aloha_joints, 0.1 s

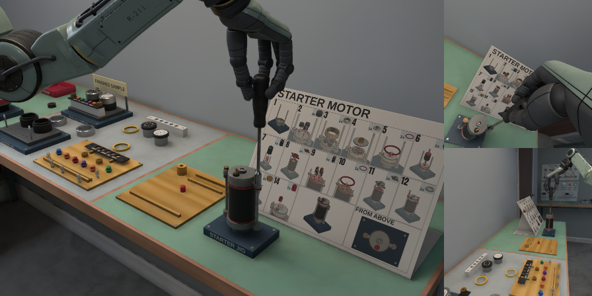R joints 1 38 88 27 -98 -36, 730 91 331, -1 1 -100, 70 72 0, 20, tips 18 46 149, 28 81 152, 5 88 151, -16 63 143. Torso joints 829. Base. Camera 764 -689 580, -10 90 -42, 99 11 -1
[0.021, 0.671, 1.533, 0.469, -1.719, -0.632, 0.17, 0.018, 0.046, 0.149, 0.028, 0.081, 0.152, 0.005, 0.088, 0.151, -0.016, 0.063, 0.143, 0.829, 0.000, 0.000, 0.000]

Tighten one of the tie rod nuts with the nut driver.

[-0.048, 0.607, 1.656, 0.231, -1.656, -0.294, 0.04, 0.019, 0.056, 0.146, 0.028, 0.077, 0.151, 0.005, 0.082, 0.149, -0.016, 0.063, 0.143, 0.829, 0.000, 0.000, -0.001]
